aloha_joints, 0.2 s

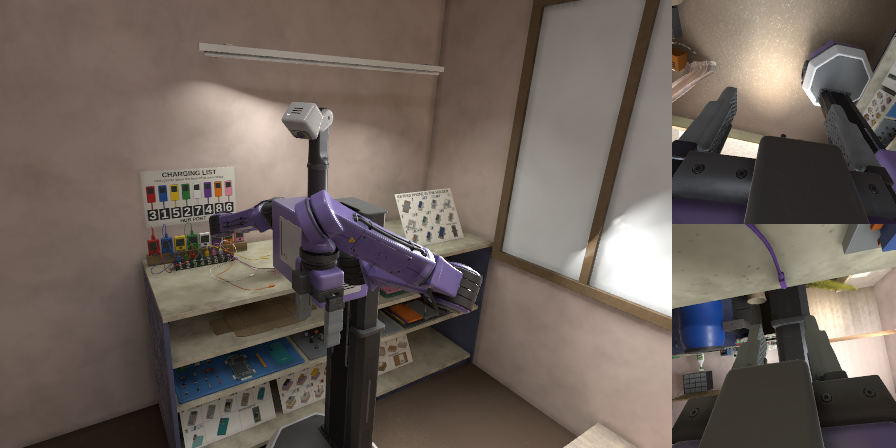R joints 62 51 -50 119 99 -109 -49, -121 -369 74, 2 76 -65, -100 2 -1, 42. L joints 70 105 144 116 37 164 124, 308 463 349, 0 0 -100, 0 -100 0, 94. Torso joints 753. Base. Camera 635 1026 753, -51 -80 -30, -85 53 4
[1.217, 1.828, 2.519, 2.019, 0.646, 2.870, 2.169, 1.00, 1.075, 0.890, -0.880, 2.080, 1.726, -1.900, -0.850, 0.45, 0.753, 0.000, 0.000, 0.000]

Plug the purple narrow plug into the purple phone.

[1.218, 1.828, 2.517, 2.020, 0.646, 2.869, 2.169, 1.00, 1.059, 0.896, -0.816, 2.052, 1.722, -1.843, -0.843, 0.45, 0.753, 0.000, 0.000, 0.000]
